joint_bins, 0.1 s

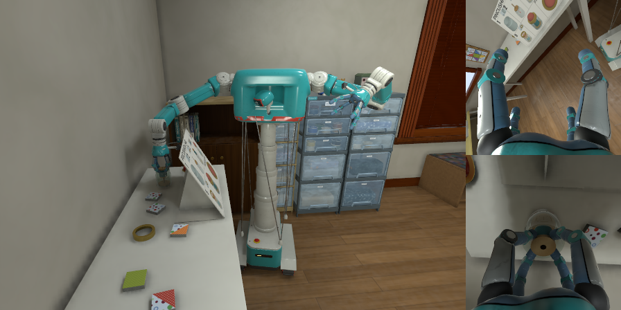R joints 44 56 -42 59 70 -82 32, 513 -506 88, 0 0 -100, 89 -45 0, 32, tips 0 -23 123, 22 0 122, 0 23 122, -23 0 123. L joints 37 66 -13 100 -73 78 -135, 484 302 358, 26 -69 -67, -96 -27 -10, 126, tips 0 73 123, 73 0 123, 0 -73 123, -73 0 123. Torso joints 557. Base. Camera 1549 1 562, -93 -14 -35, -14 99 -2

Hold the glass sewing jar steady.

128 128 128 129 128 127 128 71 128 127 128 130 128 128 128 130 128 126 128 128 128 128 128 128 128 128 128 255 128 128 128 128 128 128 128 128 128 128 128 128 128 128 128 128
